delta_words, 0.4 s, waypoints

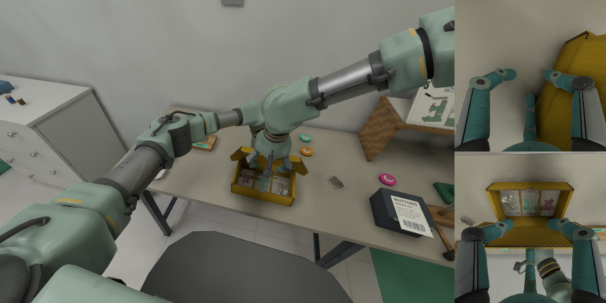R 127 416 371, 8 96 27, -70 -14 70, 66, tips 0 -41 146, 35 20 147, -36 21 147. L 172 555 502, 36 93 -2, 58 -24 -78, 54, tips 0 35 146, 30 -18 146, -30 -18 146. Base. Head 16 45. Camera 595, 0 71 70, 100 0 0

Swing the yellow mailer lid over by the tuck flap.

R left 5 down 46 near 20 tipaway 2 close 7t500500500i500500500m500500500 L left 1 up 1 near 1 open 1t500500500i500500500m500501500 B500500500 E501500
